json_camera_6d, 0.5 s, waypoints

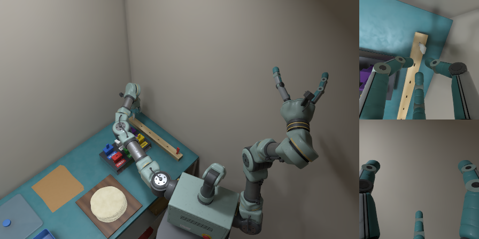R 361 -116 853, 17 -85 50, 86 37 34, 142, tips 0 -82 147, 71 41 147, -71 41 147. L -305 -60 1811, -13 48 87, -4 -88 48, 25, tips 0 21 147, 18 -10 146, -18 -10 147. Base. Camera 1533, 7 -64 -76
{"right": {"position": [0.361, -0.116, 0.853], "rotation": [0.475, -0.372, -0.798, 0.864, 0.369, 0.342], "gripper": 0.142, "thumb": [0.000, -0.082, 0.147], "index": [0.071, 0.041, 0.147], "middle": [-0.071, 0.041, 0.147]}, "left": {"position": [-0.305, -0.060, 1.811], "rotation": [-0.991, -0.028, -0.133, -0.040, -0.876, 0.480], "gripper": 0.025, "thumb": [0.000, 0.021, 0.147], "index": [0.018, -0.010, 0.146], "middle": [-0.018, -0.010, 0.147]}, "base": [0.000, 0.000, 0.000]}

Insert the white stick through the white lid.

{"right": {"position": [0.361, -0.116, 0.852], "rotation": [0.474, -0.372, -0.798, 0.865, 0.369, 0.342], "gripper": 0.142, "thumb": [0.000, -0.082, 0.147], "index": [0.071, 0.041, 0.147], "middle": [-0.071, 0.041, 0.147]}, "left": {"position": [-0.309, -0.042, 1.869], "rotation": [-0.964, -0.265, -0.021, 0.226, -0.856, 0.466], "gripper": 0.025, "thumb": [0.000, 0.020, 0.147], "index": [0.018, -0.010, 0.146], "middle": [-0.018, -0.010, 0.147]}, "base": [0.000, 0.000, 0.000]}
